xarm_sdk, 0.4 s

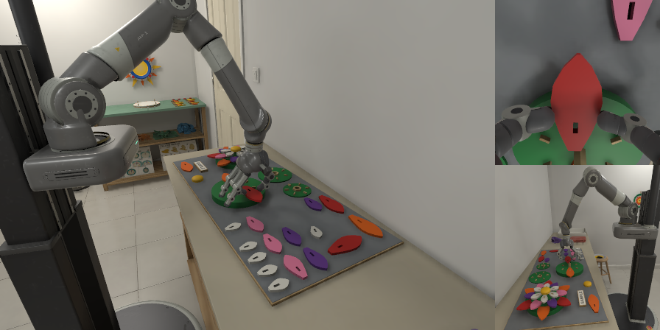R 523 136 64, -6 11 -99, -96 -29 3, 44, tips 0 -36 160, 30 109 169, 0 31 160, -30 105 172. Base. Camera 362 -762 563, 15 91 -39, 98 -18 -3
arm.set_servo_cartesian([523.1, 136.1, 63.7, 178.5, 6.9, -73.6])
arm.set_gripper_position(248)
arm.move_thumb(0.0, -36.5, 159.7)
arm.move_index(30.3, 108.7, 169.5)
arm.move_middle(0.0, 31.2, 160.2)
arm.move_ring(-30.3, 104.5, 171.6)
base.move(0.0, 0.0, 0.0)

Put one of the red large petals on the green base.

arm.set_servo_cartesian([510.5, 146.9, 57.7, 178.3, 7.3, -73.7])
arm.set_gripper_position(164)
arm.move_thumb(0.0, -34.8, 158.8)
arm.move_index(30.3, 108.3, 169.7)
arm.move_middle(0.0, 27.6, 158.7)
arm.move_ring(-30.3, 104.1, 171.8)
